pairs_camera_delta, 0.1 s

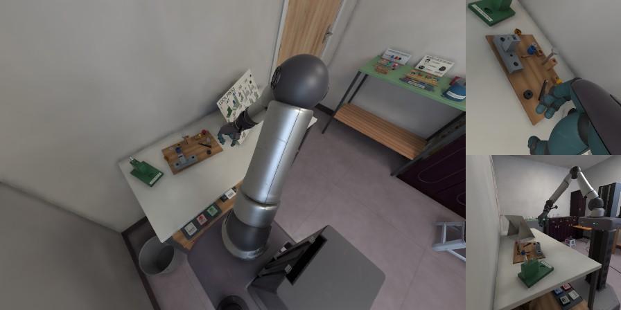R -25 -61 848, 1 60 80, -90 -34 26, 33, tips 16 23 124, 24 70 125, 6 72 124, -10 40 65, -21 39 59. Base. Camera 806, 0 -60 -80

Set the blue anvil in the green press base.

position x=-65 y=-5 z=+21 rotation rx=+0.0 ry=-4.6 rz=-5.3 grip=+6 thumb thumb_x=-1 thumb_y=-3 thumb_z=+1 index index_x=+0 index_y=+4 index_z=+0 middle middle_x=+0 middle_y=+2 middle_z=+1 ring ring_x=+0 ring_y=+0 ring_z=+0 little little_x=+0 little_y=-1 little_z=+1 | base forward=+0 left=+0 turn_left=+0.0
